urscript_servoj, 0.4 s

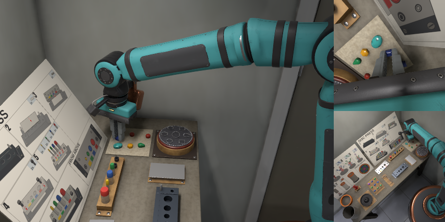R joints 3 8 104 0 69 94, 714 -33 22, 0 0 -100, 99 -13 0, 12. Camera 331 665 619, 26 -80 -54, -94 -33 3
servoj([0.0500, 0.1321, 1.8069, 0.0001, 1.1986, 1.6485])
rq_move(226)

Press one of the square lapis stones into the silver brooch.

servoj([0.0566, 0.0694, 1.8191, 0.0001, 1.2498, 1.7930])
rq_move(255)
